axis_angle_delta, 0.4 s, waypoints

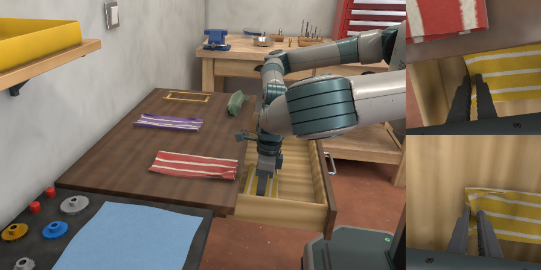R 490 14 710, 5 8 -100, 0 100 8, 15. L 492 225 709, 5 2 -100, -1 -100 -2, 10. Base. Camera 492 1058 1333, 19 -88 -45, -98 -21 1

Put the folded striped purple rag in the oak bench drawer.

right position: 0.0 -1.1 0.0; rotation: -1.00 -0.03 0.01 2.0; gripper: 2.8
left position: 0.0 0.6 0.0; rotation: 0.90 0.44 0.01 0.6; gripper: 1.9
base: 0.0 0.0 0.0
